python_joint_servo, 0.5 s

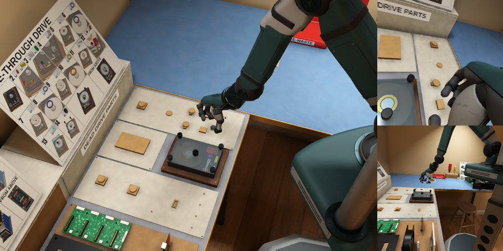R joints -36 40 127 -18 28, 420 297 104, -20 20 -96, 96 23 -15, 21, tips 16 21 106, 17 72 108, 6 44 74. Torso joints 740. Base. Camera -339 606 1145, 59 -19 -79, -31 -95 0
arm.servo_j([-0.628, 0.704, 2.211, -0.318, 0.487])
arm.gripper.move(0.021)
arm.move_thumb(0.016, 0.021, 0.106)
arm.move_index(0.017, 0.072, 0.108)
arm.move_middle(0.006, 0.044, 0.074)
torso.move(0.740)
base.move(0.000, 0.000, 0.000)

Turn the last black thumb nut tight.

arm.servo_j([-0.620, 0.665, 2.004, -0.037, 0.206])
arm.gripper.move(0.022)
arm.move_index(0.017, 0.073, 0.108)
